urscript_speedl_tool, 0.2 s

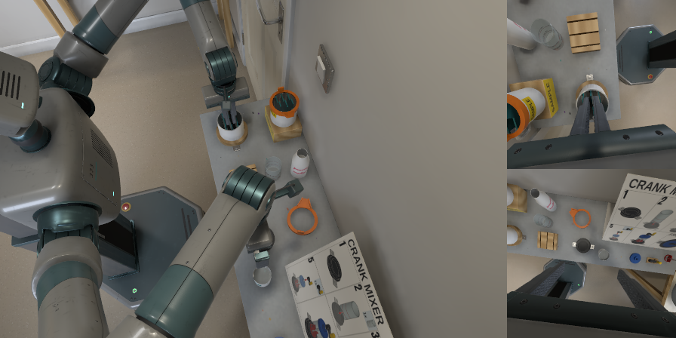R -26 764 191, 0 100 0, 24 0 -97, 128. L -108 947 612, 0 100 0, -96 0 -27, 10. Camera 1062, -3 91 42, 100 3 0

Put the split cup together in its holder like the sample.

speedl(in_tool([0.000, -0.002, -0.001, 0.00, 0.00, 0.00]), a=5) # right
rq_move(0) # right
speedl(in_tool([0.084, -0.032, -0.149, -0.02, -0.01, -0.60]), a=5) # left
rq_move(156) # left
